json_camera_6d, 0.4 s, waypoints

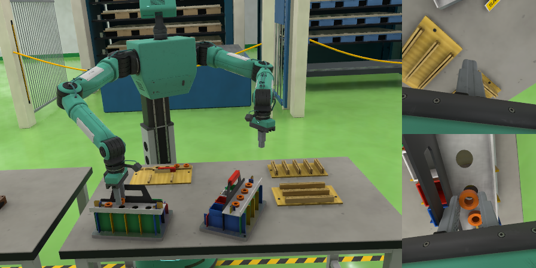R -305 246 1351, 6 93 35, -14 36 -92, 28. L 262 46 1540, 3 94 34, -55 -27 79, 0. Base. Camera 815, -5 -94 -34
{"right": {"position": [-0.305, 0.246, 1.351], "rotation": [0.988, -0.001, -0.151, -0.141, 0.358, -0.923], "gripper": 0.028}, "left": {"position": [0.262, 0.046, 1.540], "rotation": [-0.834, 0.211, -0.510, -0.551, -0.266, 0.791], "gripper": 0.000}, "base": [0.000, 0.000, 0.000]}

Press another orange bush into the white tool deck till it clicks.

{"right": {"position": [-0.303, 0.263, 1.354], "rotation": [0.988, -0.003, -0.152, -0.141, 0.352, -0.926], "gripper": 0.018}, "left": {"position": [0.262, 0.046, 1.540], "rotation": [-0.834, 0.210, -0.510, -0.551, -0.267, 0.791], "gripper": 0.000}, "base": [0.000, 0.000, 0.000]}
